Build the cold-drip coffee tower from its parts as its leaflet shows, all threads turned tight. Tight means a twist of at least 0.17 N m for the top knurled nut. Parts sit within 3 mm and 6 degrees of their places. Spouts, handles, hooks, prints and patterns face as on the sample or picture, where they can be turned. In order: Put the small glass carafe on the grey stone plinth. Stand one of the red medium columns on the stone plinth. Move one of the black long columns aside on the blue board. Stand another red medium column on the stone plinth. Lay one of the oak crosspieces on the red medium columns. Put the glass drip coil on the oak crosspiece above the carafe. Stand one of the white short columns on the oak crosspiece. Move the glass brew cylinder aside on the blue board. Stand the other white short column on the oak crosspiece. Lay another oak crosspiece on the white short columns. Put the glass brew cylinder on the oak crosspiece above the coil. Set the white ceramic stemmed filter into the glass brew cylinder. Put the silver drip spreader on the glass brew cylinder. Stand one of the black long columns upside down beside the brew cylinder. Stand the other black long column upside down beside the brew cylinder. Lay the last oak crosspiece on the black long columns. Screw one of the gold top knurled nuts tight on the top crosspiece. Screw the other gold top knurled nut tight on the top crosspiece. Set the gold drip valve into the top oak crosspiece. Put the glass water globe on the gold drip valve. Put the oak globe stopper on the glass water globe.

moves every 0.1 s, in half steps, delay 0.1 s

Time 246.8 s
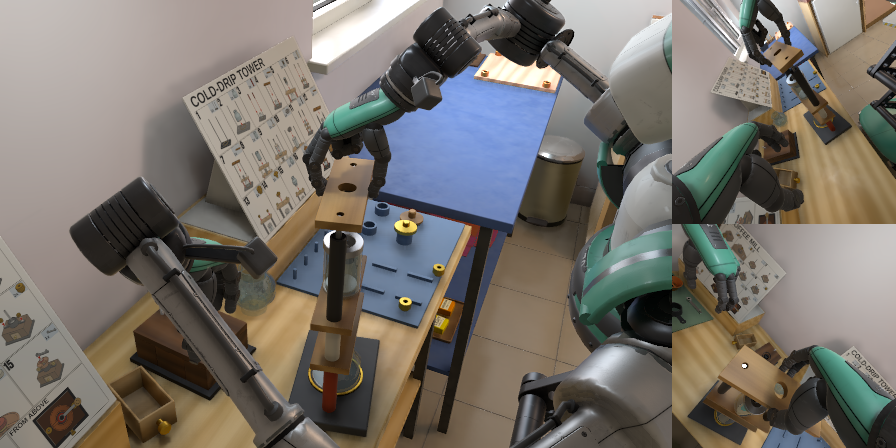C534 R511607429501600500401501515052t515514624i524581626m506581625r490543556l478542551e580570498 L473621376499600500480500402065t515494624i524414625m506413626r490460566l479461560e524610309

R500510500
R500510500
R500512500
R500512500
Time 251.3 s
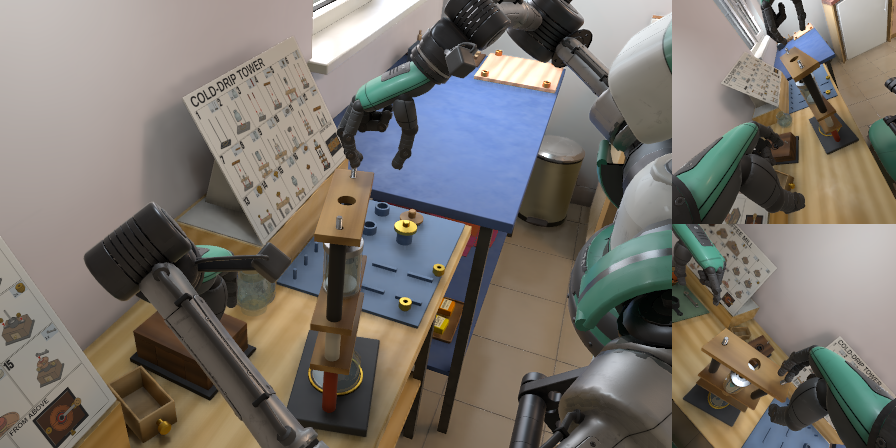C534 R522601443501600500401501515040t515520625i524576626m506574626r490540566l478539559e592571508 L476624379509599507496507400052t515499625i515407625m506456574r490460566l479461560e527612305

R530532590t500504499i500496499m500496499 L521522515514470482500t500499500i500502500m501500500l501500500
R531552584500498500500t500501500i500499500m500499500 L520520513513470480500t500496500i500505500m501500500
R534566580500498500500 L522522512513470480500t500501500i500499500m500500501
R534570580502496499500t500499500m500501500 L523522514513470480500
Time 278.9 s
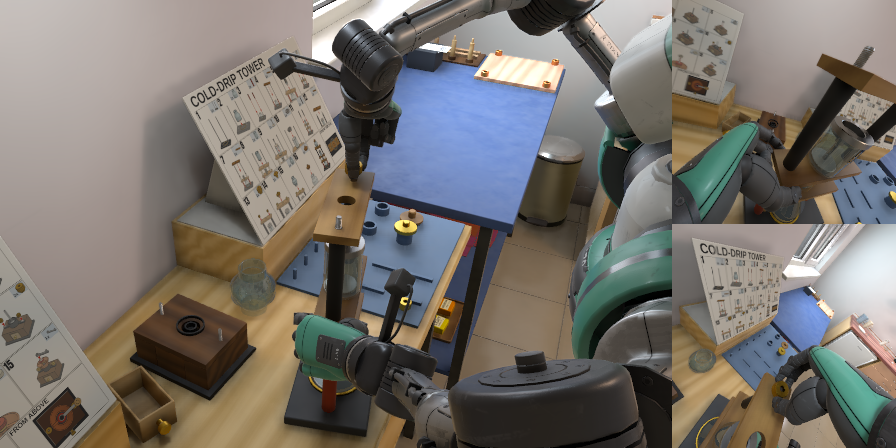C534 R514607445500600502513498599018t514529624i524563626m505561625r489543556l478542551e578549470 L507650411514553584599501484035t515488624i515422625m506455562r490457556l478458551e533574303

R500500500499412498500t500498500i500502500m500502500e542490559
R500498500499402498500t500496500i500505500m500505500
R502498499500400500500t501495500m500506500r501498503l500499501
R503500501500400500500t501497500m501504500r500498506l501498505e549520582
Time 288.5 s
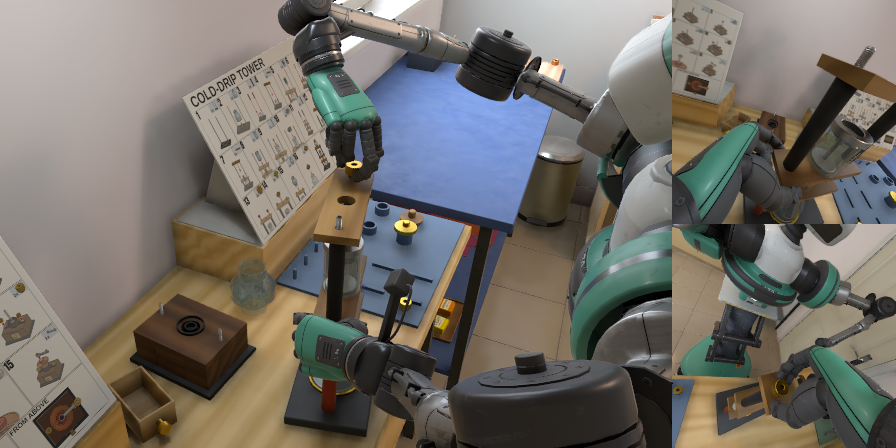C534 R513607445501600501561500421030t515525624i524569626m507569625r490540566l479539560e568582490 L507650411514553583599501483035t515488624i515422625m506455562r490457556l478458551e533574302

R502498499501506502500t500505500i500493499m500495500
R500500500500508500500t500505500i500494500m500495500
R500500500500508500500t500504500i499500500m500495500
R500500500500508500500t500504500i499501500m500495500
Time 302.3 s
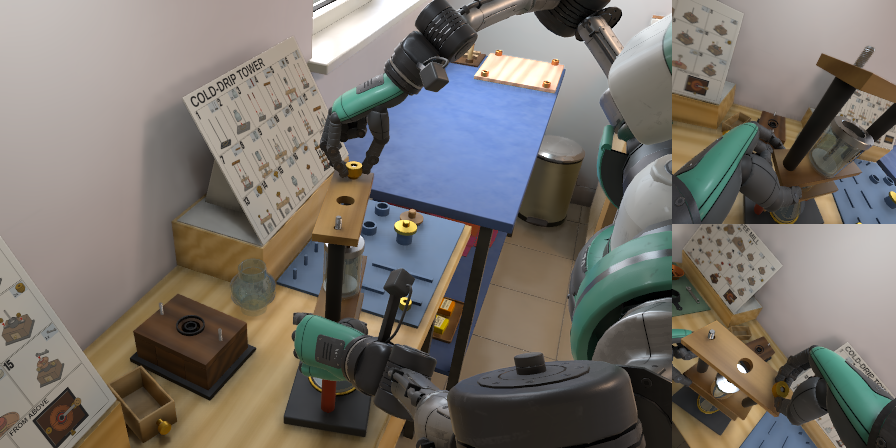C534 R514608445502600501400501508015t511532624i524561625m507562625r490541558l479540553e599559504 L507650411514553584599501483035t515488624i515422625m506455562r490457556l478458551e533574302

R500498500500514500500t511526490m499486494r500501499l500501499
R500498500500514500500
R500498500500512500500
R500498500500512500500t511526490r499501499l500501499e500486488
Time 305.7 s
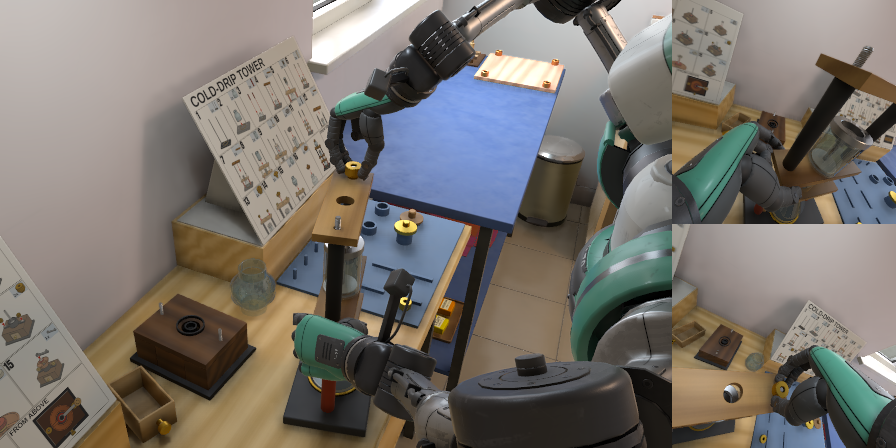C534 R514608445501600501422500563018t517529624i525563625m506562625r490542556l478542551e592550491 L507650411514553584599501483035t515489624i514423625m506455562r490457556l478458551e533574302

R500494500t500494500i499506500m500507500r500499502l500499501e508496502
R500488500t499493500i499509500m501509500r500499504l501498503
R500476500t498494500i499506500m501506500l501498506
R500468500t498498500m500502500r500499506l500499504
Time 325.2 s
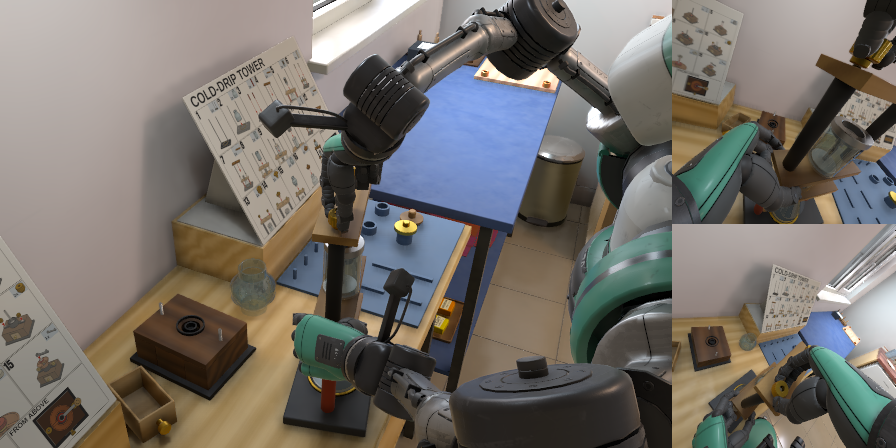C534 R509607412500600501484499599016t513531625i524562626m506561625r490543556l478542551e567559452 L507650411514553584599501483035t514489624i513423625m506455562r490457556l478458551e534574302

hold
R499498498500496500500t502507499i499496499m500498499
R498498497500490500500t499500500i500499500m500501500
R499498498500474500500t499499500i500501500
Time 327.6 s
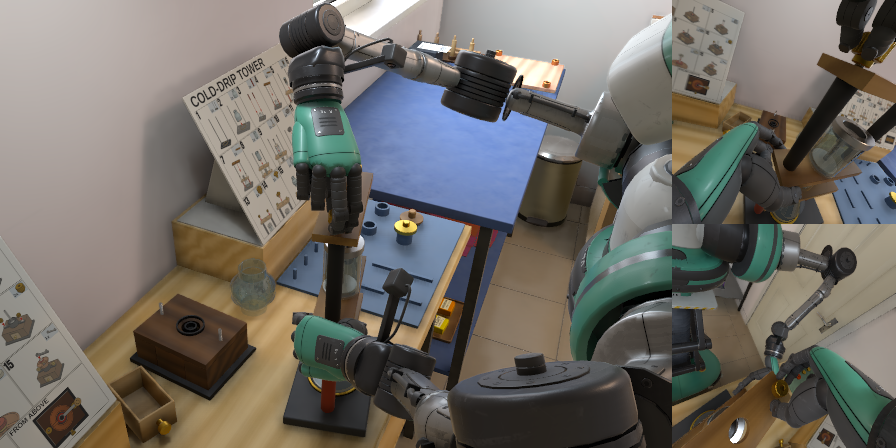C534 R508606412501600501532501405029t515525625i524569625m506569625r490540566l479539560e561588479 L507650411514553583599500484035t514489624i516423625m506455562r490457556l478458551e534574302

R501498497501434502500e487456423
R500498500501462502500
R501498502
hold
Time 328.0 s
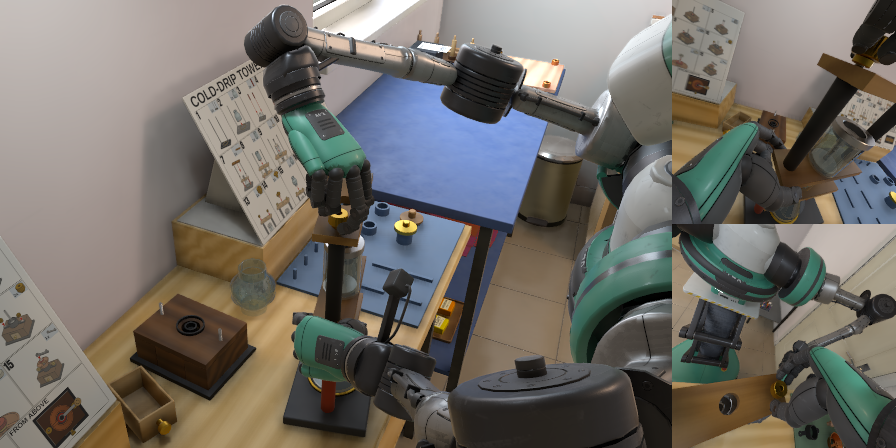C534 R508606411501600500567500426029t515525625i524569625m506569625r490540566l479539560e558581464 L507650411514553584599500484035t515489624i516423625m506455562r490457556l478458551e533574302

hold
R501500502503504501500t500504500i500497500m500497500
R501500502503506501500t500506500i500495500m500495500e504492510
R499500503500508500500t500506500i500495500m500495500e505488508
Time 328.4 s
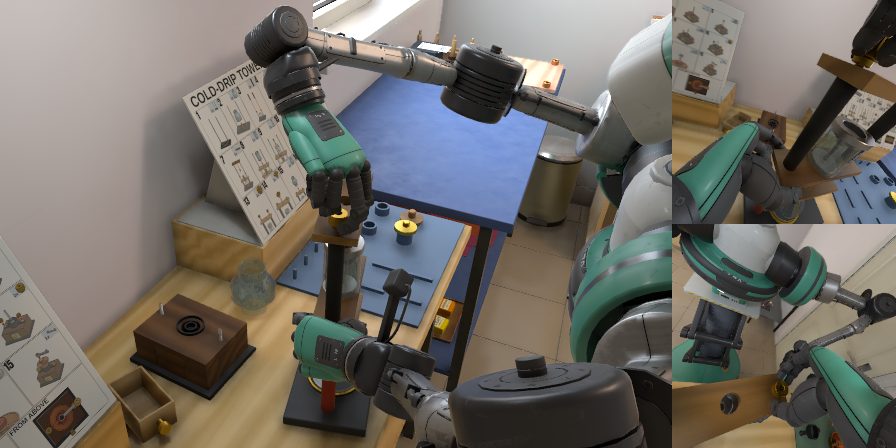C534 R508606412501600502565501424023t515528625i524566625m506566625r490540566l479539560e558581464 L507650411514553584599500484035t515489624i516423625m506455562r490457556l478458551e533574302

R501498502498508501500t500505500i500495500m500495500e503490512
R501500502500508500500t500505500i500499500m500499500e506496513 Lt502466493i503532490
R500500500500510500500t500504499i499497499m500498499
R500500500500524500500t501508497i499496498m500496498r500500498l500501498
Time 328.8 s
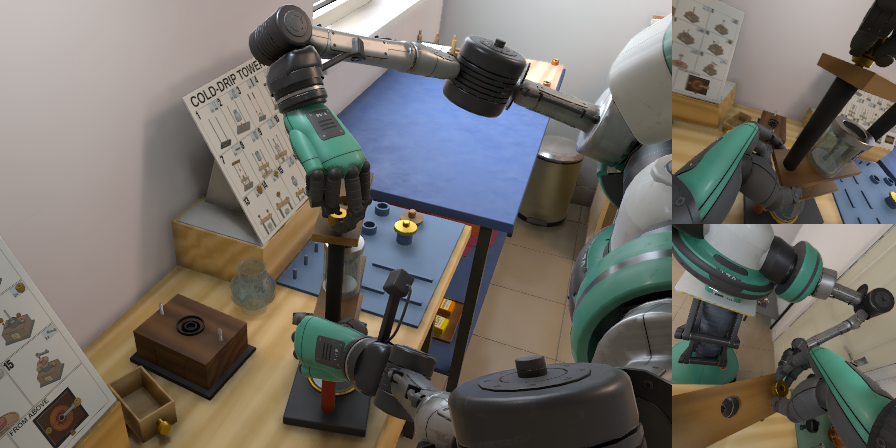C534 R508606412501600502561501421019t515530625i524564626m506564626r490540566l479539560e559579466 L507650411514553584599500484035t515489624i516423625m506455562r490457556l478458551e533574302

R501500502500544500500t501512496i499493498m500494497r500500497l501500497
R501500502500568500500t501508498i499495499m500497499l501501497
R501498502498588501500r500500497l501501497
R501498502498598501500t502508498r500500497
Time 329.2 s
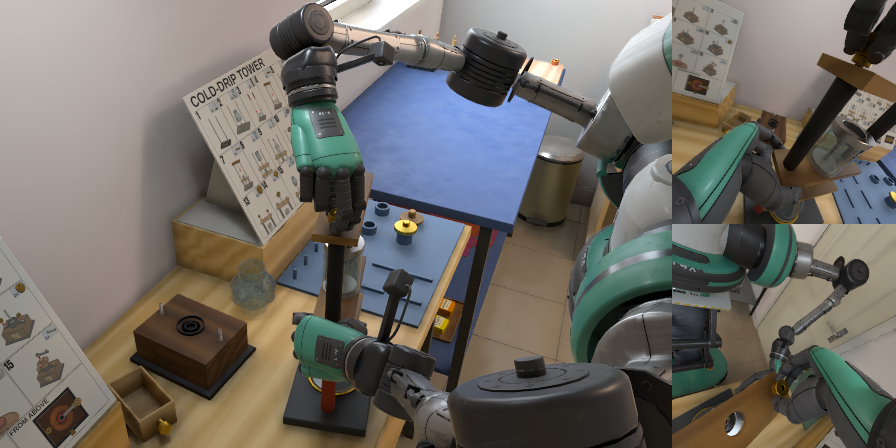C534 R508607412501600502529502404017t514531624i524564625m507563625r490540563l479540556e562579476 L507650411514553584599500484035t515489624i516423625m506455562r490457556l478458551e534574302

R501500502498600501500m500497499l500500498e556464574
R501500502498600501500t502509497i499495498m500496498r500500497l500500498
R501498502498600501500t502508498m500497499l500500498
R502498499498600501500r500501497l500501498e555416505
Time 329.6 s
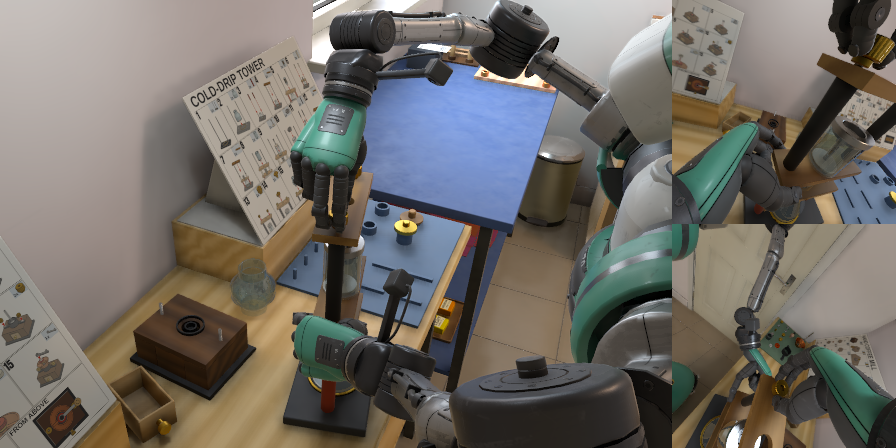C534 R508607412501600502459502409017t515532624i524564625m507563625r490540559l479540554e573573491 L507650411514553584599500484035t515489624i516423625m506455562r490457556l478458551e534574302

R502498499500600500500t502509498i498494499m499496499l500501498
R502498499500600500500t502508498i499495499m499497499
R501500497500602500500i499495499r500501499l500501499
R501500497498602501500m500498499e528418416
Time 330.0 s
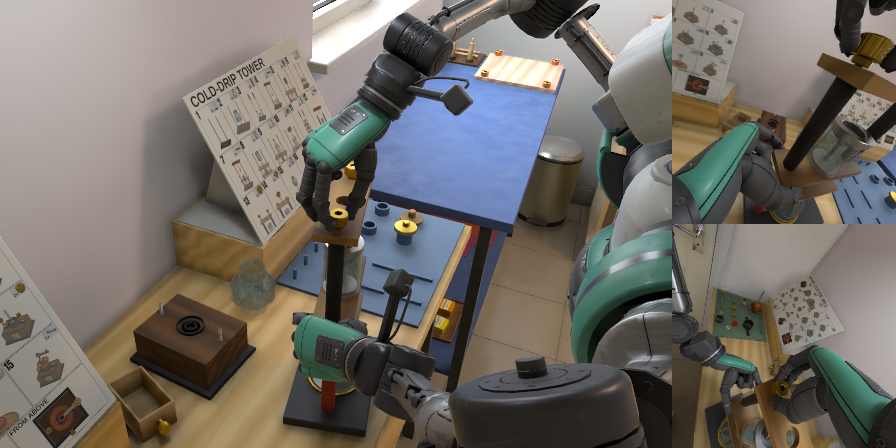C534 R509607412502600502409502459017t515531624i524564625m506562625r490541557l478541551e583555489 L507650411514553584599500484035t515489624i516423625m506455562r490457556l478458551e534574302

R500500500498602501500t502509498m500497499r500501499e511440413
R500498500500602500500t502511497r499501499e488470418 Lt503467493
R499500498502602499500t502509497e469494420
R499500498500602500500t502511497i498495498e460508421
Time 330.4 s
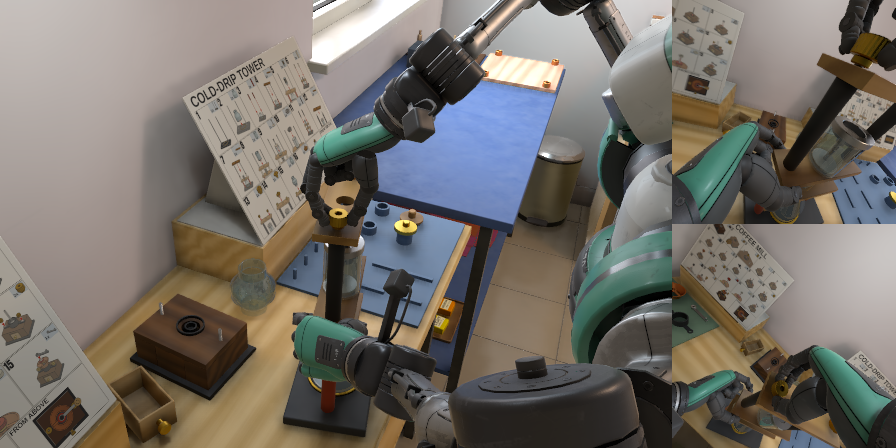C534 R509607413501600501405501530017t515531624i524563625m506562625r490542556l478542551e586543473 L507650411514553584599500484035t515489624i516423625m506455562r490457556l478458551e533574302

R499500498500602500500t503512496i498495498e443532432
R499498498500600500500e427560447
R498500501499598498500i499495499e423576452
R498500501499586498500t503512497e440568453
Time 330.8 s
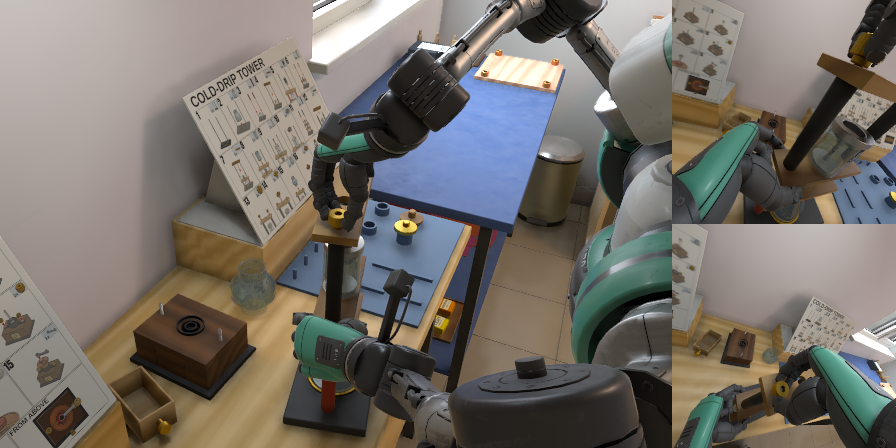C534 R508607412500600501447499585017t514531624i523563625m505562625r489543556l478542551e575549459 L507650411514553584599501484035t516489624i516423625m506455562r490457556l478458551e533574302

R501500502501568497500
R503500501501540497500
hold
hold
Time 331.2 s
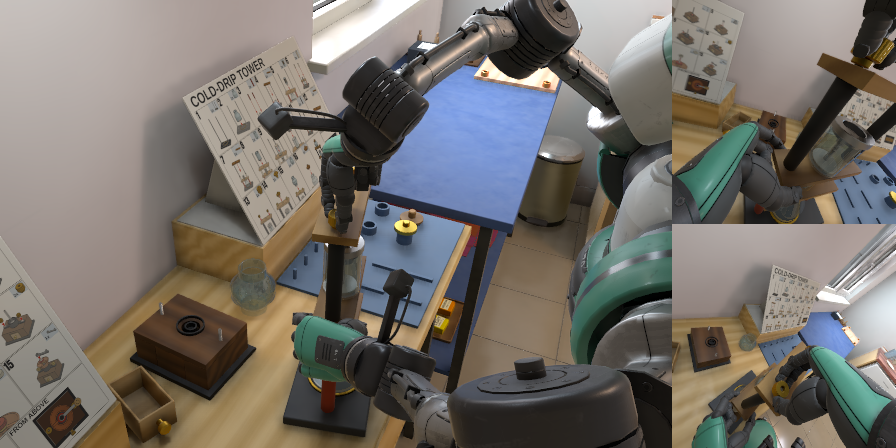C534 R508607412500600502484498599017t514531624i523563625m505562625r489543556l478542551e567558451 L507650411514553584599501484035t516489624i516423625m506455562r490457556l478458551e533574302

hold
R500498500499496498500t503510498i499496499
R500498500499490498500t501504499i500498499m500499499
R500498500499474498500t500499500i500501500m500501500
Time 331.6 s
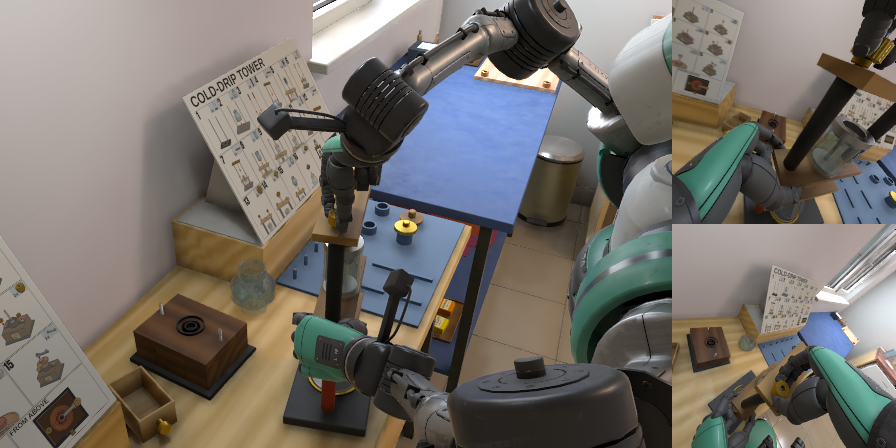C534 R508607412500600502483498598017t514531624i523563625m505562625r489543556l478542551e567559451 L507650411514553583599501484035t516489624i516423625m506455562r490457556l478458551e533574302

R500500500499454498500t500499500i500501500m500501500
R501500502499430498500t500498500i500502500m500502500
R503500501499410498500t500498500i500503500m500502500
R504500502499400498500t500496500i500504500m500504500e525496593
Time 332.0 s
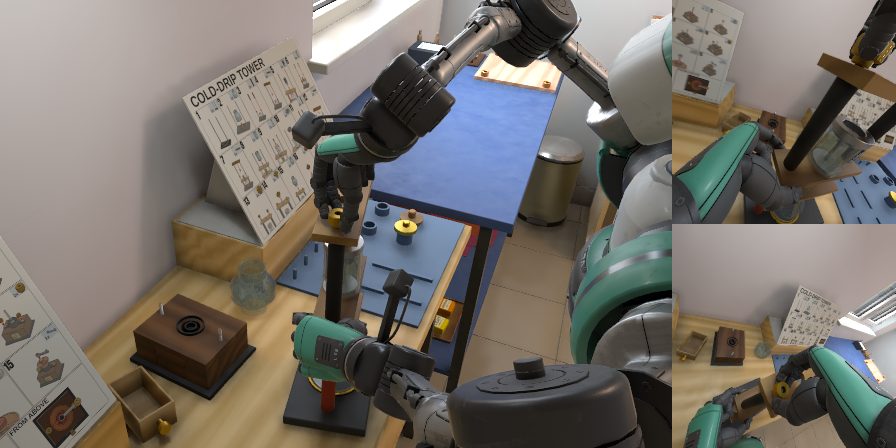C534 R508607412500600502447498585022t514528625i524565625m505564625r489543556l478542551e569557458 L507650411514553584599500483035t516489624i516423625m506455562r490457556l478458551e533574302

R504500502499398498500
R501498502499400498500r500500503l501498503
R500498500499400498500t501500500i500501500m501501500r500499504l500499502e520536592
R500500500497400499500t501500500m501501500r500498507l501498505
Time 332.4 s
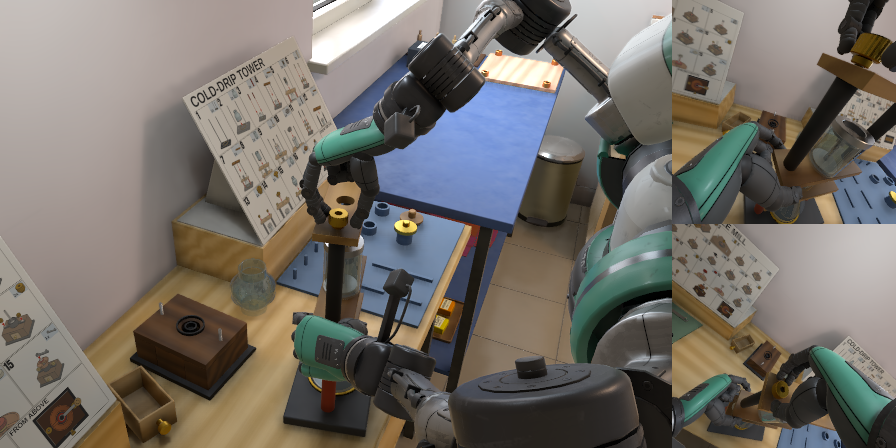C534 R508607412501600502404500529029t514525625i524568625m505568625r490542558l478541553e573559477 L507650411514553583599500483035t516489624i516423625m506455562r490457556l478458551e534574302

R501500502498398501500r500500504l500499503
R499500503500398500500r500501503e507562560
R499500503499400498500r500500502l500500502
R498500501499400498500r500500502
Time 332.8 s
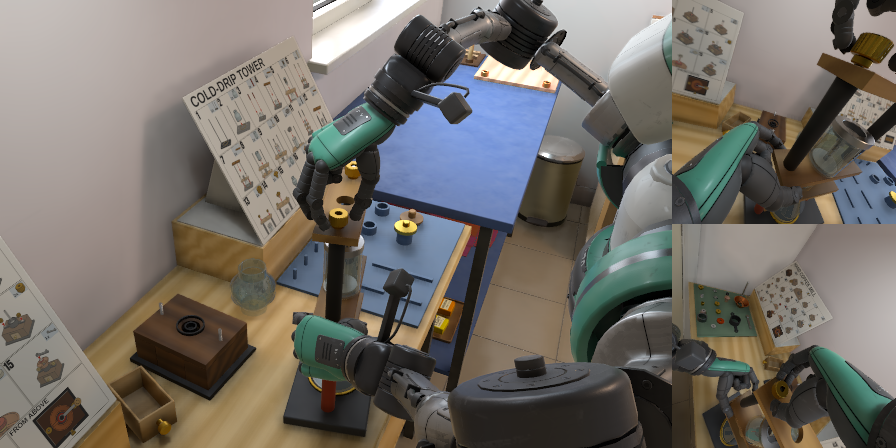C534 R509607412500600503410501457029t515525624i524569625m506569625r490542563l478539556e576569492 L507650411514553583599501484035t516489624i516423625m506455562r490457556l478458551e533574302

R497500499499398498500
R497502499499398498500r500499501l501500502
R498502501499398498500e459542462
R500500500500398500500r500499501
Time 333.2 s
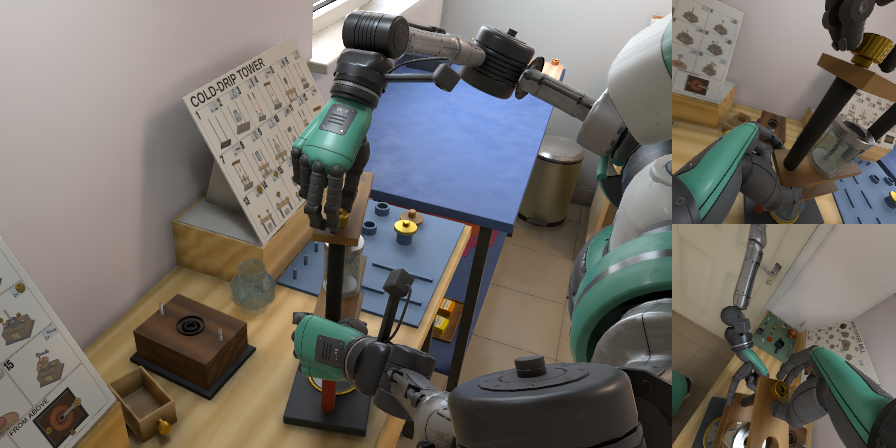C534 R508607412501600502461502408029t515525624i524569625m506569625r490541565l478539559e571583493 L507650411514553583599501484035t516489624i516423625m506455562r490457556l478458551e534574302

R499498498500398500500
R499500498500398500500
R499500498500400500500e461494400 Lt504466493
R501502497500414500500e476470409
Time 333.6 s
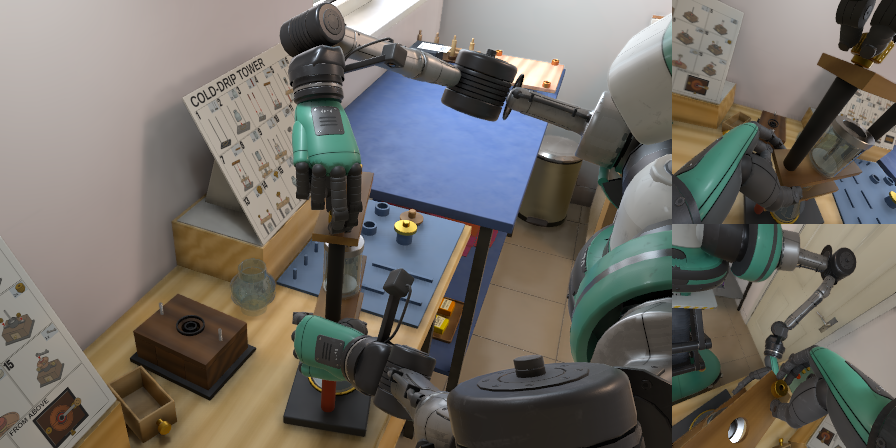C534 R508606412501600501532501405029t515525625i524569625m506569625r490540566l479539559e562587479 L507650411514553583599500484035t516489624i516423625m506455562r490457556l478458551e533574302

R502500496503434501500e487456423
R503496501503462501500
R501498502
hold
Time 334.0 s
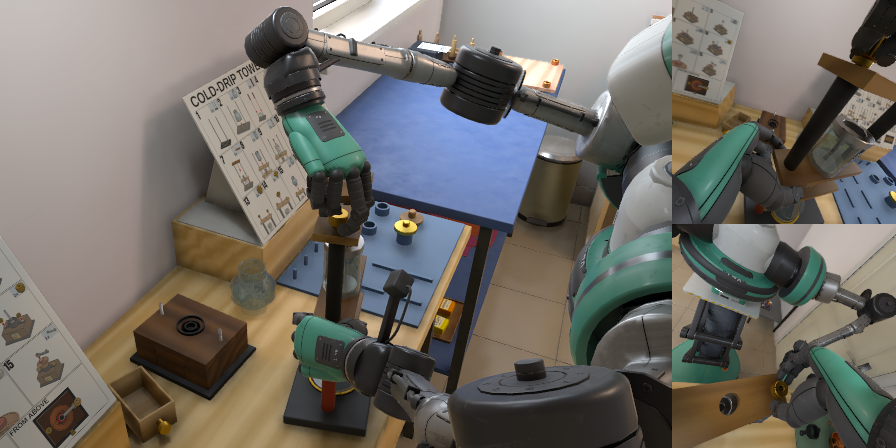C534 R508606412501600501567500425029t515525625i524569625m506569625r490540566l479539559e558582464 L507650411514553584599501483035t516489625i516423625m506455562r490457556l478458551e533574302

hold
R500500500501504502500t500503500i500497500m500498500
R501500502501506502500t500506500i500495500m500495500e504492514
R501500502500508500500i500495500
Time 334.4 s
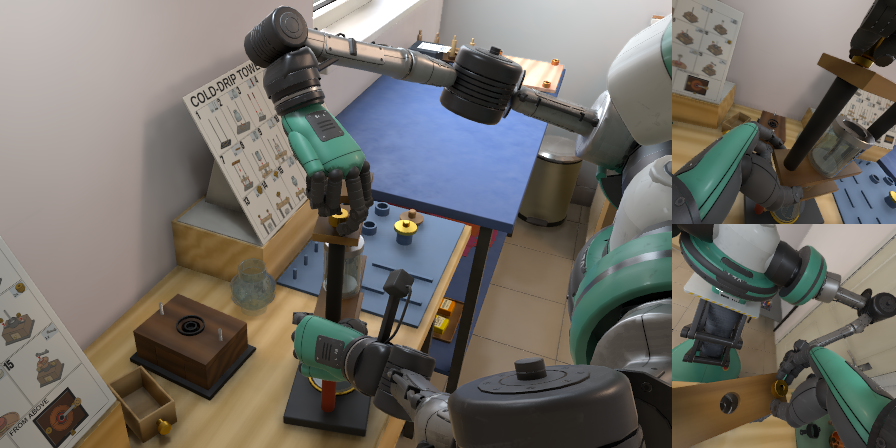C534 R508607412500600502566501424026t515526625i524567625m506568625r490540566l479539559e558582463 L507650411514553583599501483035t516489625i516423625m506455562r490457556l478458551e534574302

R501498502500508500500t500505500i500495500m500495500
R501500502500508500500t500504500i500500499m500495500
R500498500500510500500t500499500m500495500
R501500502500524500500t501504499i499496499m500499499
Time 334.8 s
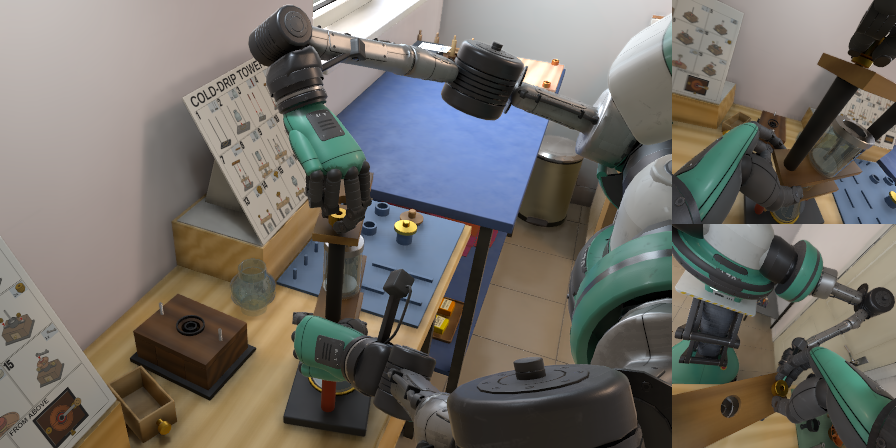C534 R508607412500600502561501421019t515531625i524565625m506563626r490540566l479539559e559581466 L507650411514553583599501483035t516489625i516423625m506455562r490457556l478458551e533574302

R501500502498544501500t501509497i499493499m500498498r500500498l500500498
R502500503498568501500t501508498i500495500r500500497e529494584
R502498503498588501500t502508498i500495499m500497499l501500497
R502498503500598500500t502509498m499496499r500500497
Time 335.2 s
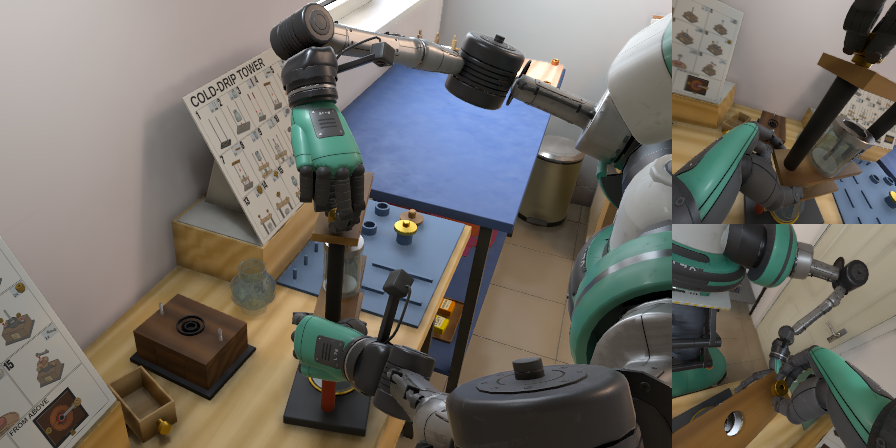C534 R508607412501600502529501404017t514531624i524564626m507563625r490540563l478539557e562581476 L507650411514553583599501483035t516489625i516423625m506455562r490457556l478458551e533574302

R503500501498602501500t503510497i499494498m499495498r500500497l501501498e558466577
R503500501498602501500t503511497i498493498l500500498
R504498500498600501500r500501497l500500498
R503498498498600501500l500500498e554422511
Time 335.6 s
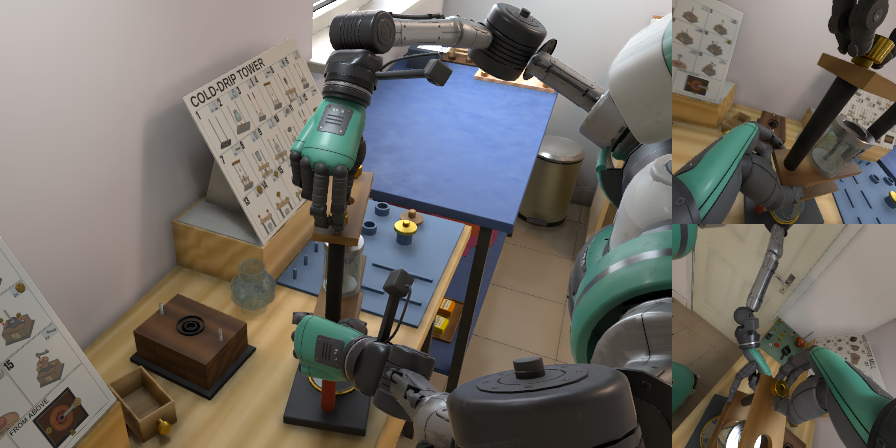C534 R508607412501600502458502409016t514532624i524564625m506562625r490540560l479540555e573574492 L507650411514553583599501483035t516489625i516423625m506455562r490457556l478458551e533574302

R503498498499600503500r500501497l500501498
R503498498501600502500
R502498496500600500500e533410439
R502498496500602500500r500501498l500501498
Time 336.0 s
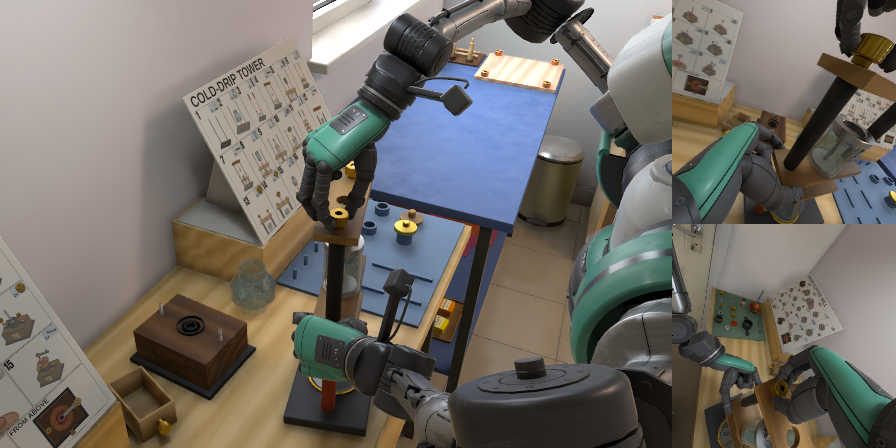C534 R509608413502600501409502459016t514531624i524563625m506562625r490541557l478541552e583558490 L507650411514553583599501483035t516489625i516423625m506455562r490457556l478458551e534574302

R501498497501602502500e516428405
R501498497503602501500
R501498497503602501500e475484412
R498498497501600502500
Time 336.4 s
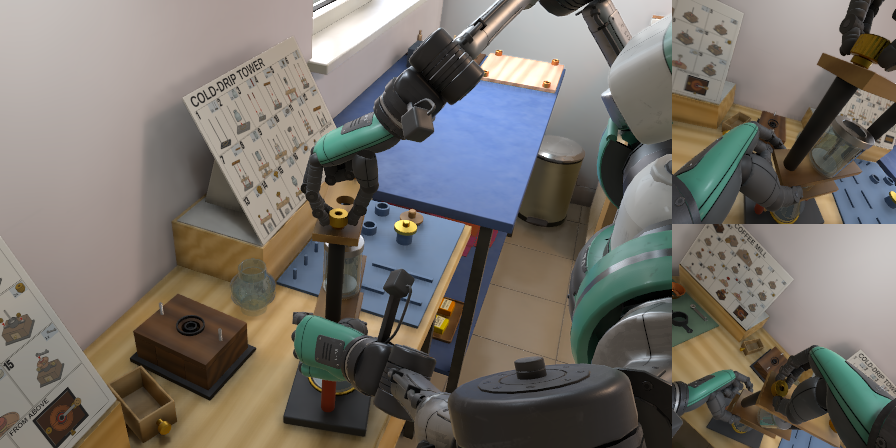C534 R509607413501600501405501530016t514531624i524563625m506562625r490542556l478542551e586543473 L507650411514553583599501483035t516489625i516423625m506455562r490457556l478458551e533574302

R498500497501600502500e445530431
R499498498502602499500e428558441
R499500498502600499500e420580451
R499500498502586499500e440568453
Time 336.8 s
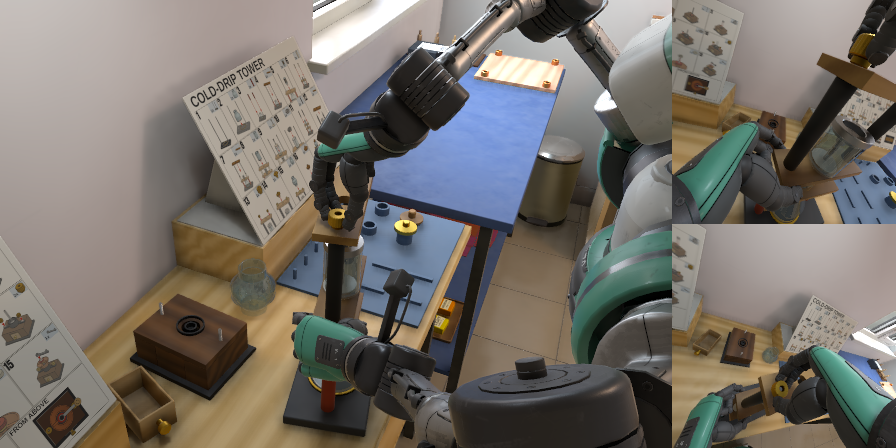C534 R509607413500600501448500585017t513531624i523563625m506561625r490542556l478542551e575549460 L507650411514553583599501483035t516489625i516423625m506455562r490457556l478458551e533574302

R500500500502568499500
R500500500502538499500t505512497m500497499r500501500
R500498500500514500500
hold
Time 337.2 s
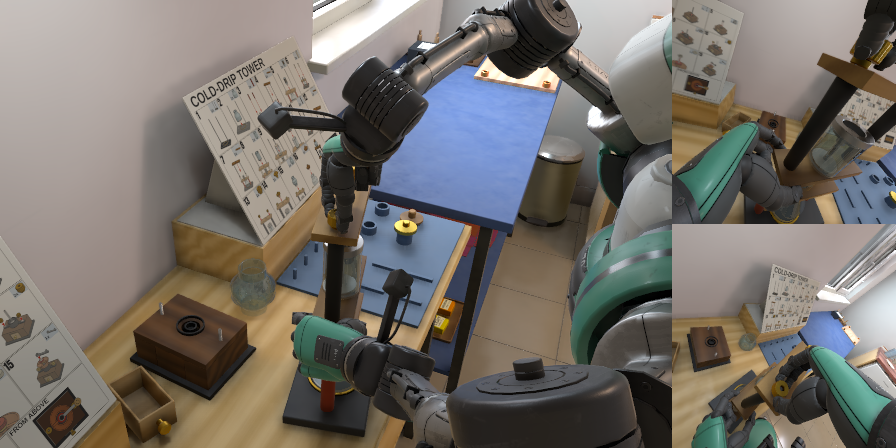C534 R508607412500600502484498599016t513531624i523563625m506562625r490542556l478542551e567558451 L507650411514553583599501483035t516488625i516422625m506455562r490457556l478458551e533574302

hold
R500500500500500500500
hold
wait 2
R500498500501496497500t505510497m500498499
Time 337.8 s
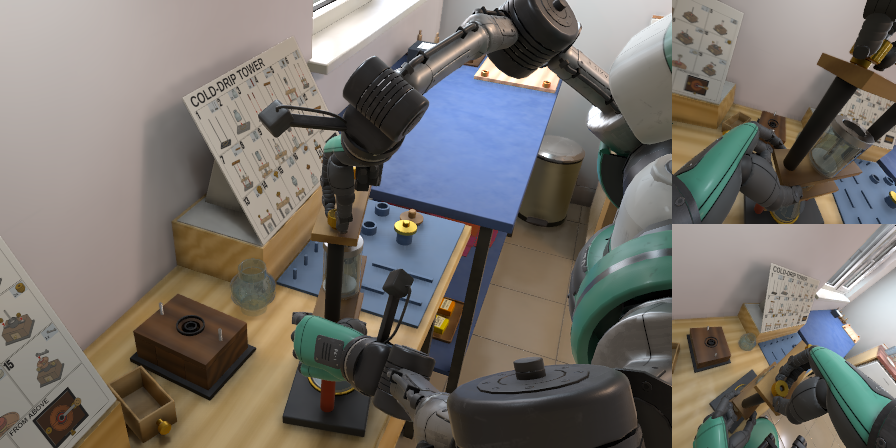C534 R508607412499600501485499599017t514531624i523563625m506562625r490543556l478542551e567558451 L507650411514553583599501483035t516488625i516422625m506455562r490457556l478458551e533574302

R500498500501490497500t502504499i500498499m500499499
R500498500502474499500t500499500i500501500m500501500
R500498500502454499500i500501500
R500498500500430500500t500499500i500502500m500502500
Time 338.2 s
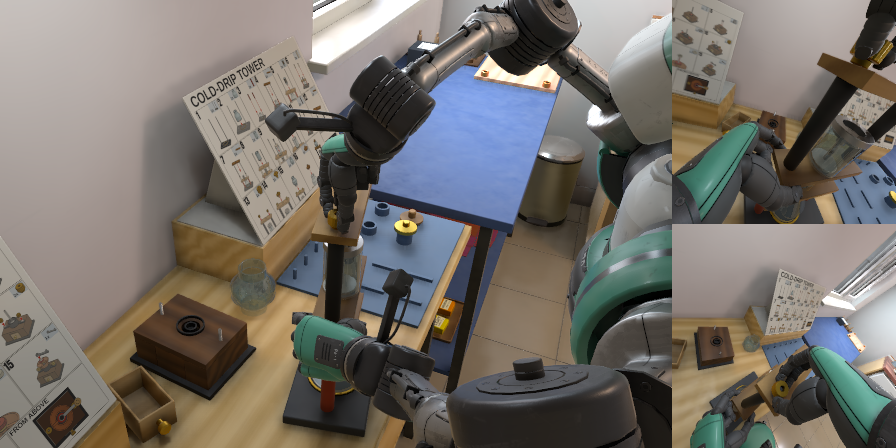C534 R508607412500600502473498596019t514529624i524564625m506562625r490543556l478542551e567558453 L507650411514553583599501483035t516488625i516422625m506455562r490457556l478458551e533574302

R503500501499410498500t500498500i500502500m500503500e523486578
R504500502500400500500t500495500i500504500m500505500
R501498502500400500500m500505500r500499502l500499501
R501498502500400500500t501497500r500498506l501498505
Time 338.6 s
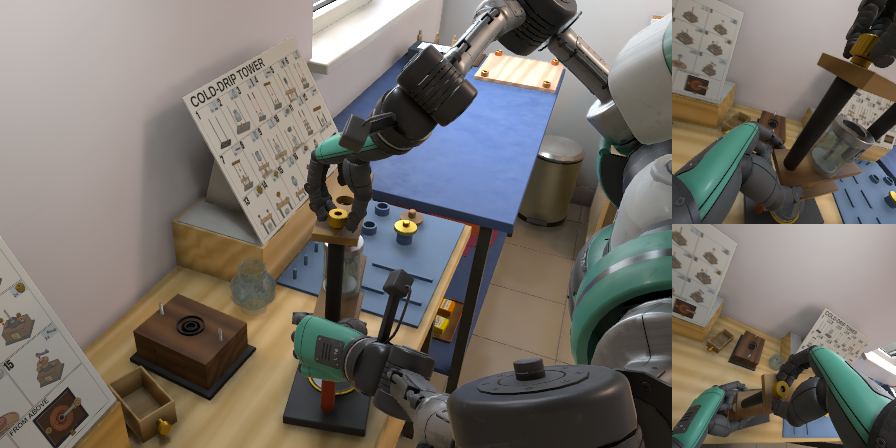C534 R508607412500600502421499561026t514526625i524567625m506567625r490543556l478542551e571556468 L507650411514553583599501483035t516489625i516422625m506455562r490457556l478458551e533574302

R501500502500400500500r500499505l500499504e521534591
R501500502500398500500t501500500m501500501r500499503l501499506
R499500503499398498500r500498503
R499498503499400498500r500498503l501499504e506560558
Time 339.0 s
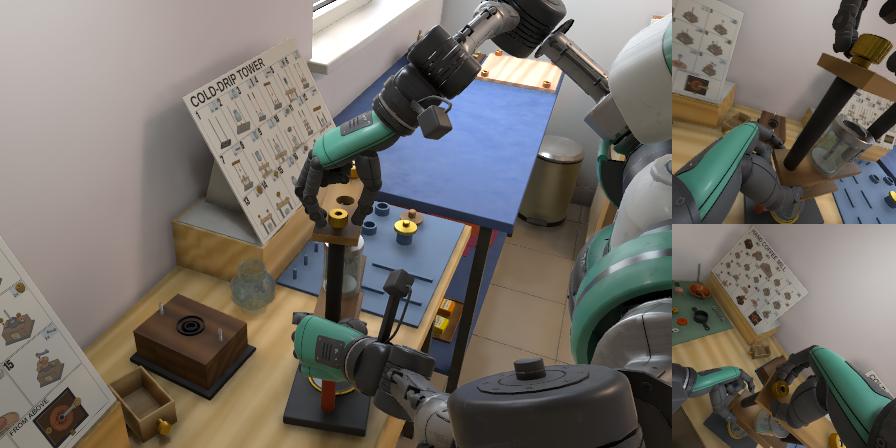C534 R509607412500600502400501493030t515524624i524569625m506569625r490541561l479539557e575563486 L507650411514553583599501483035t516489625i516422625m506455562r490457556l478458551e533574302

R498500501499400498500r500499503l500500502
R498500501500400500500
R498500501499398498500r500501501
R498500501499398498500r500501501
